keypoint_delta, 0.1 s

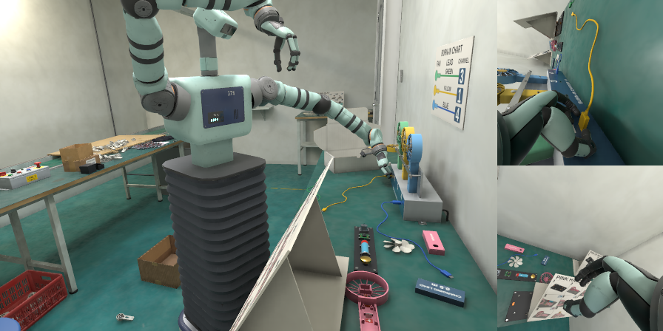R 96 -29 806, -1 100 0, 55 0 -84, 35, tips 12 15 104, 18 63 106, 4 63 105. L 595 452 1279, 47 87 -16, 35 -2 94, 17, tips 14 -19 91, 14 -60 92, 5 -37 61. Base. Camera 485, -2 27 96, 100 7 0

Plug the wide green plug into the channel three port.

R500500500503500496498500503t500500500i500500500 L493485504499499494502498502t500500500i500500500m500500501 B500500500
